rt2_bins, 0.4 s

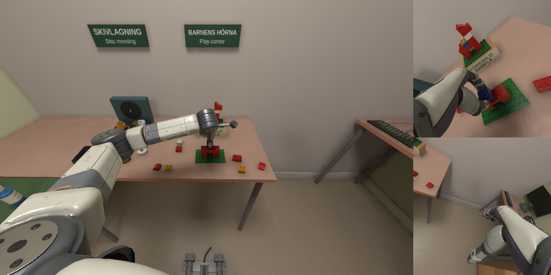R 400 -380 323, 0 0 -100, 100 0 0, 96, tips 15 -12 123, 21 106 124, 4 106 125, -13 107 122, -28 104 102. L 615 226 96, 0 0 -100, -91 -41 0, 25, tips 15 -27 124, 23 -67 125, 7 -67 125, -11 -43 56, -22 -42 51. Base. Head 23 39. Camera 129 34 555, 71 31 -63, 40 -92 0

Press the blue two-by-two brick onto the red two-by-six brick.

0 128 128 128 128 128 128 0 128 128 128 128 128 128 128 128 128 128 128 128 128 128 128 127 127 125 128 128 127 227 128 128 128 128 128 128 128 128 128 128 128 128 128 128 128 128 128 128 128 128
